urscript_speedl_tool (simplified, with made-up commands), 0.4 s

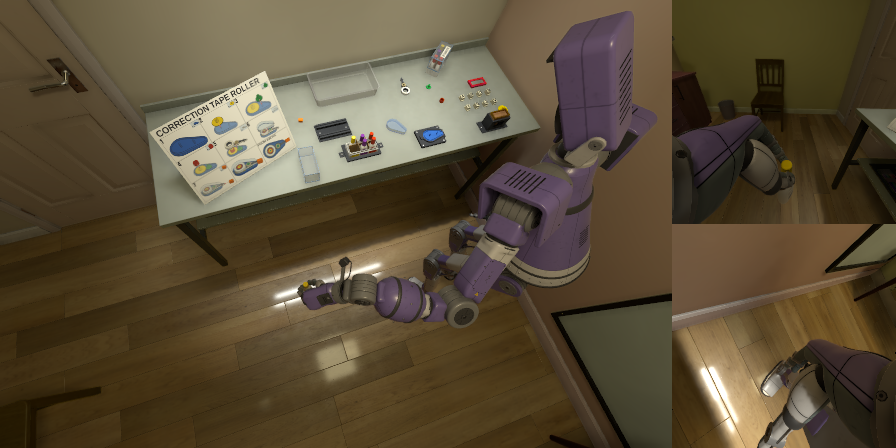R 826 1507 623, -45 86 25, 56 49 -67, 96, tips 15 -12 123, 21 106 124, 4 106 125, -13 107 122. L -40 975 188, -32 83 46, 82 1 57, 3, tips 15 -35 124, 16 -63 126, 6 -44 69, -10 -41 61. Base. Camera 1917, 5 93 37, 100 -5 0

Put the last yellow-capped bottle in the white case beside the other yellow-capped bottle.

right: speedl(in_tool([0.000, 0.000, 0.000, 0.00, 0.00, 0.00]), a=5)
right: rq_move(0)
right: set_thumb([0.000, 0.000, 0.000])
right: set_index([0.000, 0.000, 0.000])
right: set_middle([0.000, 0.000, 0.000])
right: set_ring([0.000, 0.000, 0.000])
left: speedl(in_tool([0.000, 0.000, 0.000, 0.00, 0.00, 0.00]), a=5)
left: rq_move(255)
left: set_thumb([0.000, 0.000, 0.000])
left: set_index([0.000, 0.000, 0.000])
left: set_middle([0.000, 0.000, 0.000])
left: set_ring([0.000, 0.000, 0.000])
set_base([0.012, -0.043, 0.048])
